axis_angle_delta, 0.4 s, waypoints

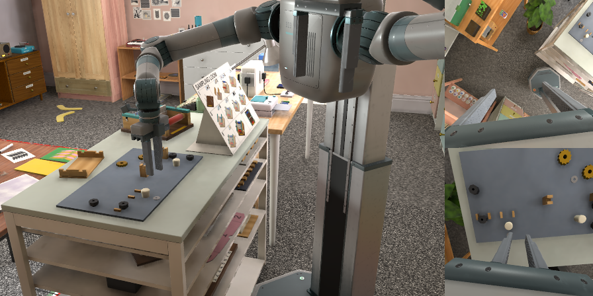R 545 -183 94, -1 0 -100, -85 -52 1, 35. L 385 420 495, 0 0 -100, 0 -100 0, 128. Base. Camera 923 1087 698, -41 -83 -38, -89 45 -2

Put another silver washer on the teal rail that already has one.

right position: 1.2 3.9 -4.7; rotation: 0.43 -0.45 -0.78 0.7
left position: 0.0 0.0 0.0
base: 0.0 0.0 0.0
